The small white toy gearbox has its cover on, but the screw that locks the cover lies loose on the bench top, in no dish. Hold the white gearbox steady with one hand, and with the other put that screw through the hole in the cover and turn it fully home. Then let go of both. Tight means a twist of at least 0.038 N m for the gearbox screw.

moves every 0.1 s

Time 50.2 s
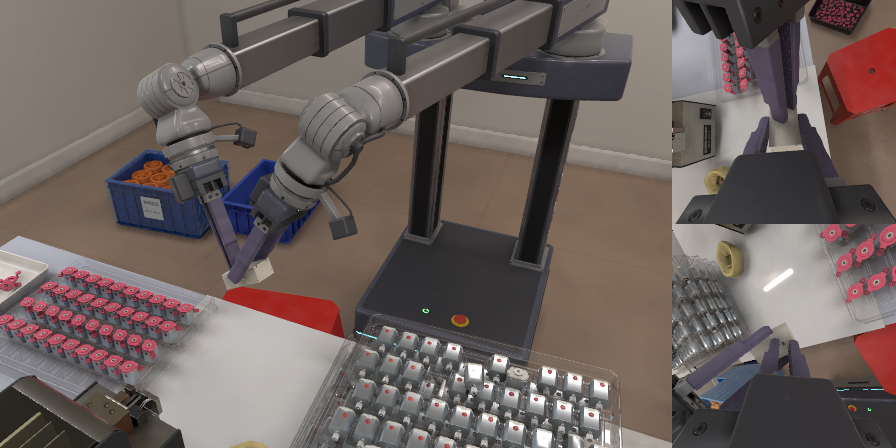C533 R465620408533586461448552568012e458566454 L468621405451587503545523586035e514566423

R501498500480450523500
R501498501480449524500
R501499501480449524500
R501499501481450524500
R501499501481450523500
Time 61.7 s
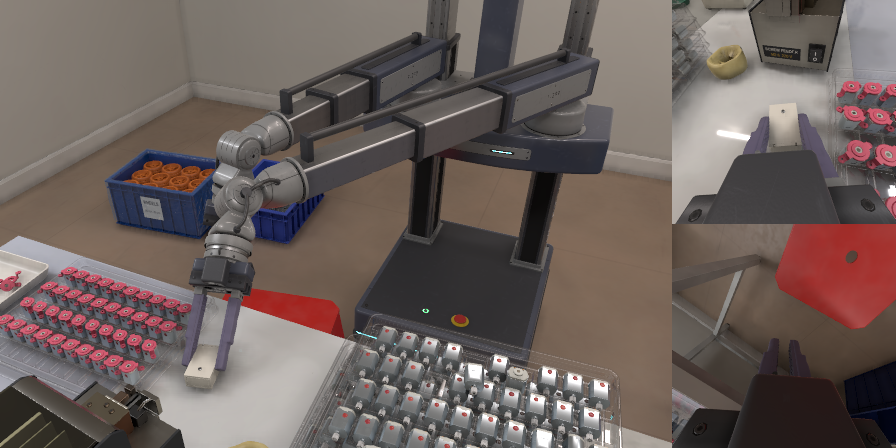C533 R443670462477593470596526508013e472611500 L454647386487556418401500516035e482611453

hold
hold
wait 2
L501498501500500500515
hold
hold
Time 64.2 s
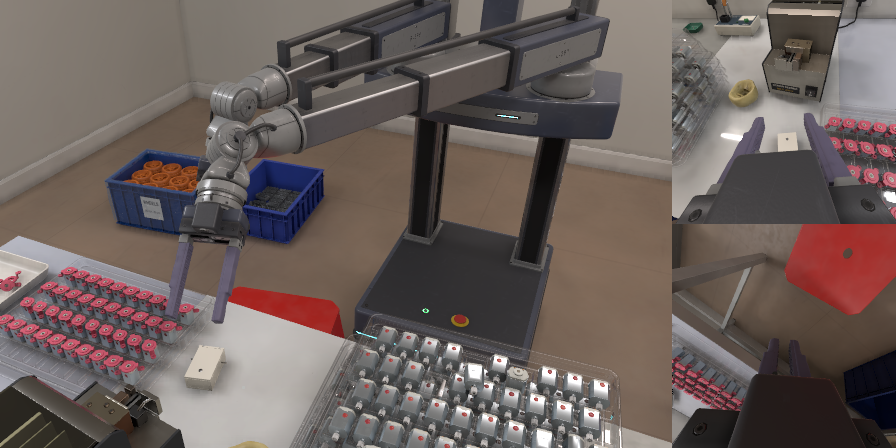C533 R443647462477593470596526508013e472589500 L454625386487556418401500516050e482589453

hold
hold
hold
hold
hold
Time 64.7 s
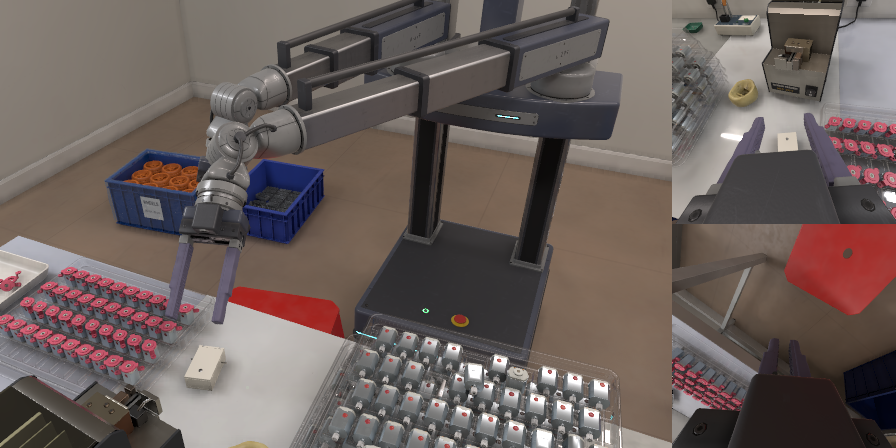C533 R443647462477593470596526508013e472589500 L454625386487556418401500516050e482589453

hold
hold
hold
hold
hold
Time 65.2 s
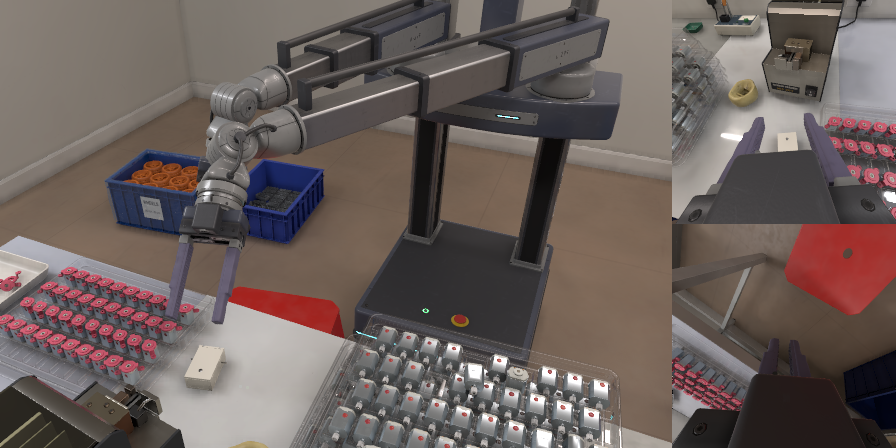C533 R443647462477593470596526508013e472589500 L454625386487556418401500516050e482589453

done
